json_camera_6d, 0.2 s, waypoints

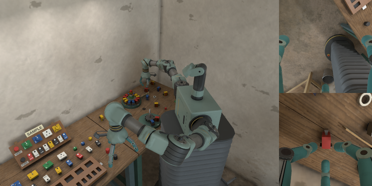R 61 -79 2084, 2 84 55, -65 43 -63, 38, tips 0 -27 147, 23 14 147, -23 13 146. L -97 274 1004, 2 83 55, -61 -43 67, 142, tips 0 82 147, 71 -41 147, -71 -41 147. Base. Camera 1159, -2 -84 -55
{"right": {"position": [0.061, -0.079, 2.084], "rotation": [0.760, 0.343, -0.552, -0.650, 0.428, -0.628], "gripper": 0.038, "thumb": [0.000, -0.027, 0.147], "index": [0.023, 0.014, 0.147], "middle": [-0.023, 0.013, 0.146]}, "left": {"position": [-0.097, 0.274, 1.004], "rotation": [-0.791, 0.353, -0.500, -0.611, -0.426, 0.667], "gripper": 0.142, "thumb": [0.000, 0.082, 0.147], "index": [0.071, -0.041, 0.147], "middle": [-0.071, -0.041, 0.147]}, "base": [0.000, 0.000, 0.000]}

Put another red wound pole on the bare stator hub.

{"right": {"position": [0.060, -0.079, 2.083], "rotation": [0.760, 0.343, -0.552, -0.650, 0.428, -0.629], "gripper": 0.038, "thumb": [0.000, -0.026, 0.147], "index": [0.023, 0.014, 0.147], "middle": [-0.023, 0.014, 0.147]}, "left": {"position": [-0.097, 0.274, 1.004], "rotation": [-0.791, 0.353, -0.499, -0.611, -0.426, 0.667], "gripper": 0.142, "thumb": [0.000, 0.082, 0.147], "index": [0.071, -0.041, 0.147], "middle": [-0.071, -0.041, 0.147]}, "base": [0.000, 0.000, 0.000]}
